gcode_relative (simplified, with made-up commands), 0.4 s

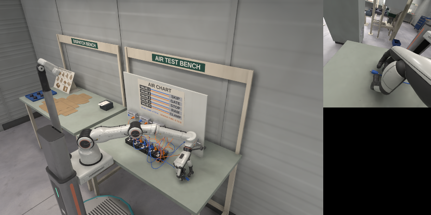R 426 -623 860, -9 -35 -93, -98 22 1, 13, tips 24 42 154, 25 92 157, 9 62 105, -14 56 94, -30 55 85. Base. Camera -578 -1274 2063, 67 58 -46, 65 -76 -2

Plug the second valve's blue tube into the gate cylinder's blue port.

G91 G1 X-0.2 Y-1.8 Z-12.4 A0.0 B0.0 C0.0 S13.4
